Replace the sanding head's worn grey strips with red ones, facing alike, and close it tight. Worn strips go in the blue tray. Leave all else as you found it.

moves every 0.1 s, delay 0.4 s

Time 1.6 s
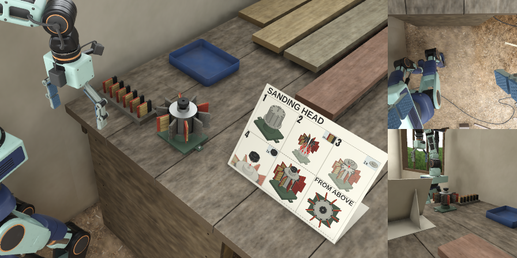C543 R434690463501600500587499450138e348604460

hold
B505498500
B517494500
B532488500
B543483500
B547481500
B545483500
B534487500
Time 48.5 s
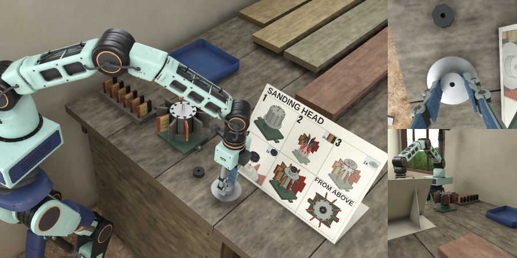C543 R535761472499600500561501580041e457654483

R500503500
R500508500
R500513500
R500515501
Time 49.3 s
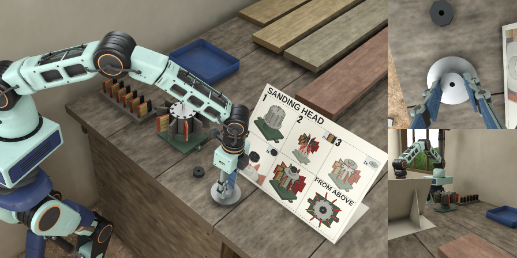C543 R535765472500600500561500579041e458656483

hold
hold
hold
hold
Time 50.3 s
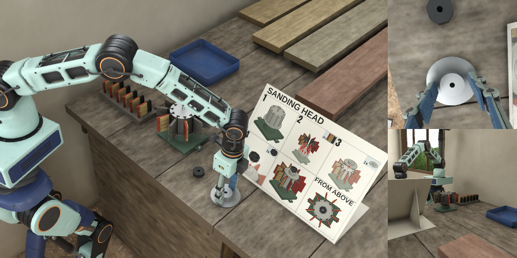C543 R535769472500600500561500579058e459658483

R473465536503492505500e483470516
R469471542504491506500
R467477543504491507500
R466481545504490508500
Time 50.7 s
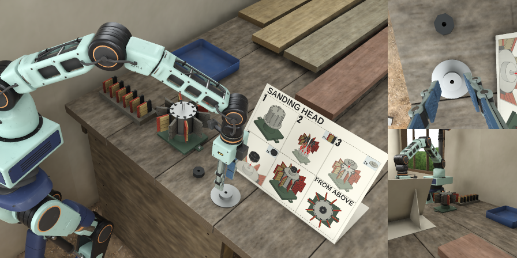C543 R532754476499600501559500581039e454648484

R465483546504490508500
R465483546504490508500
R465483545503490508500
R465484546503490508500
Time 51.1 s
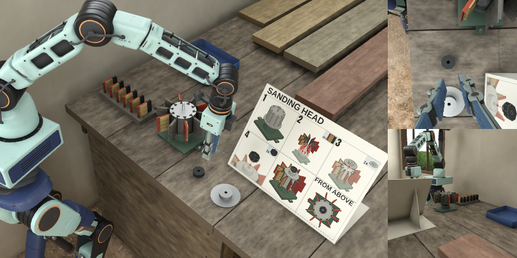C543 R519741492491599505549500587026e446636490

R465485545503490508500
R464486546503490508500
R465489544502490508500
R469500539501491508500
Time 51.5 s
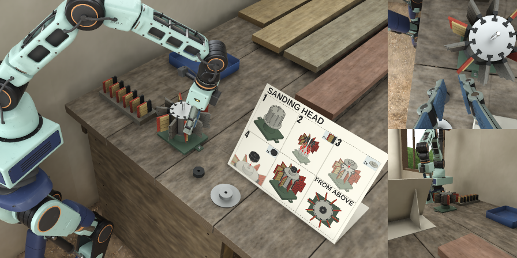C543 R504734512479598508535500594026e440629496

R475511533501493506500
R485517520501496504500
R494516507
R499510500
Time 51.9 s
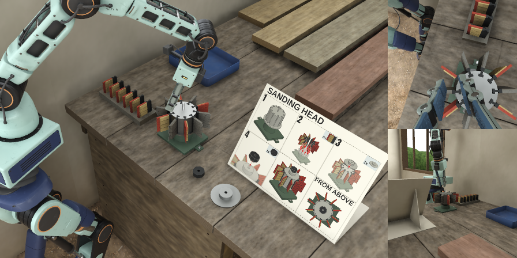C543 R489728531468594507521500598026e436625502

hold
hold
R501500500
R501501500
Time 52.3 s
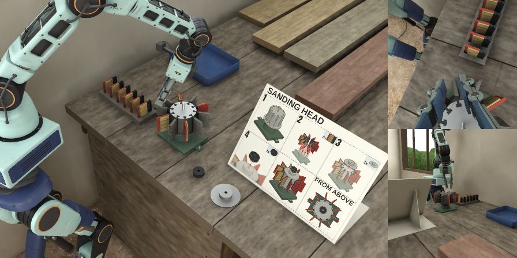C543 R481734541462592505514501599026e438627506

R501508500
R500515500
R500520500
R500521500500500500474
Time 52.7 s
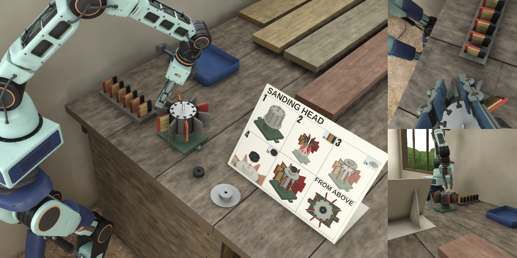C543 R482735540462592505514500599026e439628506

R500516500
R500509500
hold
hold
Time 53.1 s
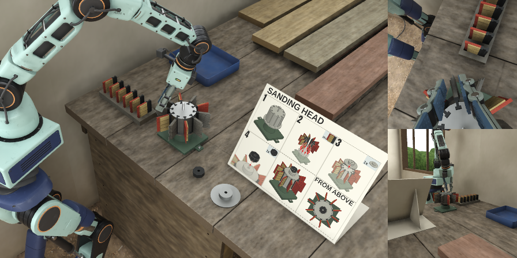C543 R482741540462592505514500599026e441630507

hold
hold
R500493500
R500484500
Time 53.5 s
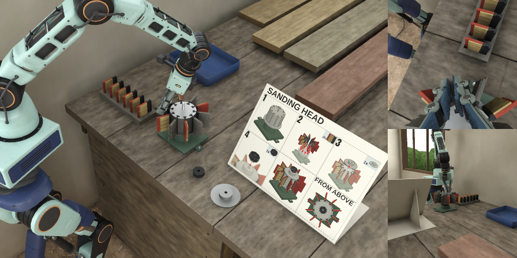C543 R482745540462592505514500599008e443632507

R500473500
R500466499
R500462499
R501462501500501501500
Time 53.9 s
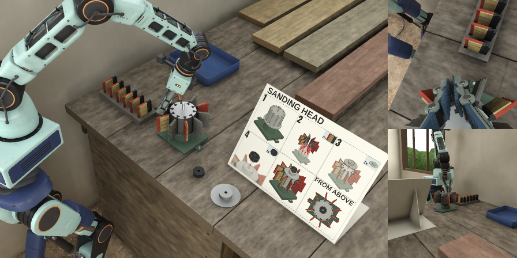C543 R482744540462592505514500599008e442631507

R506466511500507501500
R511472522500516501500
R518485537500528501500
R523499549500537501500
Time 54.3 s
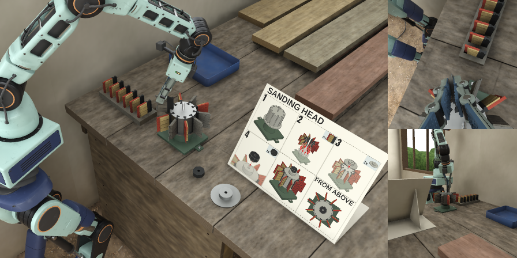C543 R482731540462592505514500599008e437626506

R526509555499541501500
R527512556499542500500
R527512555500542500500
R527512554500542500500e497504525
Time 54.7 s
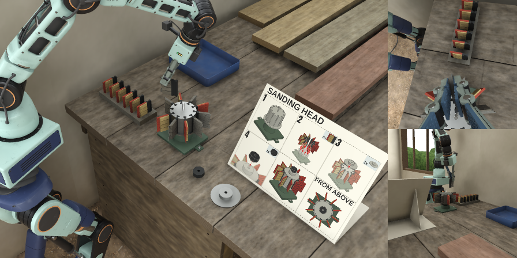C543 R486719549464592514537500593008e436625507

R527513555499543500500
R528514555499543499500
R527514553499543499500
R528514553499543499500
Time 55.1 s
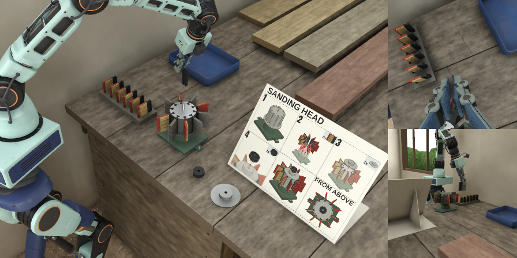C543 R497723573478592532584501555008e439629515

R527514554499543499500
R527514552499542499500
R524516545499536499500
R520518537500529499500
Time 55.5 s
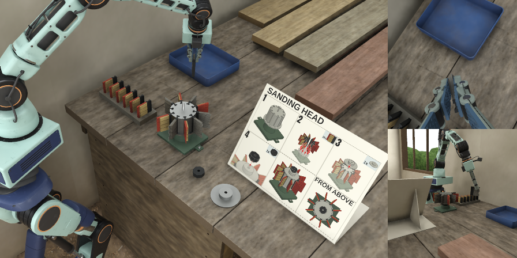C543 R509728596501592538600501495008e437633529

R512519524500519499500
R506516511500509499500
R503510503501504499500
hold
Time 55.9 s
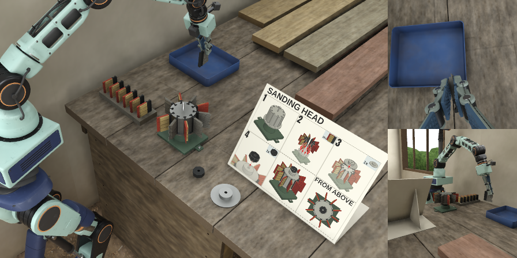C543 R519733618522593531580501440008e434647549

hold
hold
R503509503500498500500
R506519506500497499500
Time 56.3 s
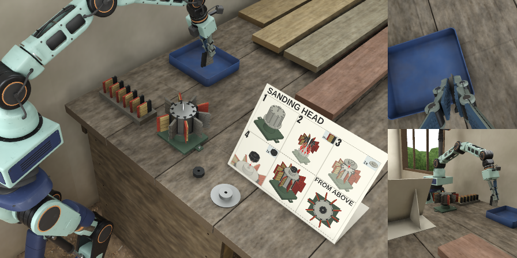C543 R523739625528592527568500426008e434657556

R506527505
R503528503500499500500
R502531501
R501531500
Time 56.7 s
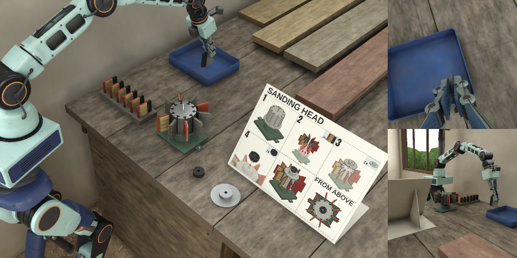C543 R523740625528592527568500427008e435658556

R500522500
R500510500500500499510
R499505500500500500509
R500502500
